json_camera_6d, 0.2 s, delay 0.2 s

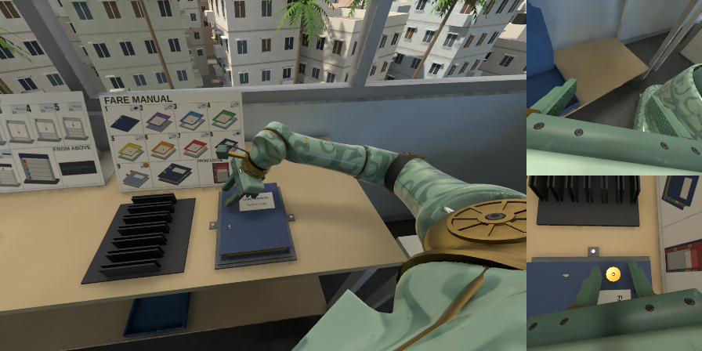R -97 54 558, -57 59 56, -28 -79 55, 41. L -356 515 457, 55 -12 83, 78 42 -46, 110. Base. Head -37 43. Camera 1304, 0 -73 -69
{"right": {"position": [-0.097, 0.054, 0.558], "rotation": [-0.771, -0.158, -0.617, -0.276, -0.789, 0.548], "gripper": 0.041}, "left": {"position": [-0.356, 0.515, 0.457], "rotation": [0.289, -0.901, -0.322, 0.784, 0.416, -0.461], "gripper": 0.110}, "base": [0.000, 0.000, 0.000], "head": [-0.651, 0.758]}

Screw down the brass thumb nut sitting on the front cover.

{"right": {"position": [-0.099, 0.058, 0.561], "rotation": [-0.624, 0.489, -0.610, -0.775, -0.488, 0.402], "gripper": 0.038}, "left": {"position": [-0.356, 0.515, 0.457], "rotation": [0.289, -0.901, -0.322, 0.784, 0.416, -0.461], "gripper": 0.110}, "base": [0.000, 0.000, 0.000], "head": [-0.651, 0.758]}
